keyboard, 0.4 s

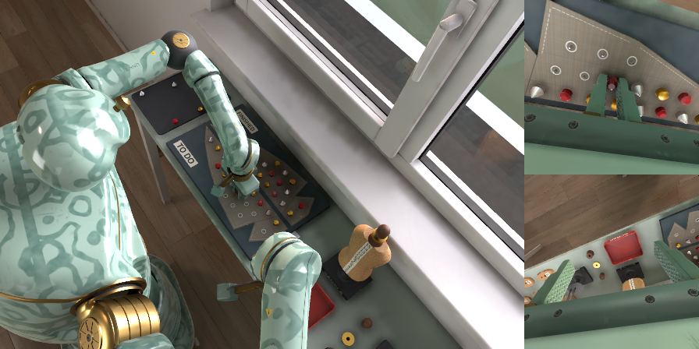R 74 753 168, 0 100 0, -44 0 90, 110. L 11 1034 529, 0 100 1, -60 -1 80, 15. Base. Camera 1847, 6 87 49, 100 -7 0

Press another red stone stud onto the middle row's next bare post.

L> z15
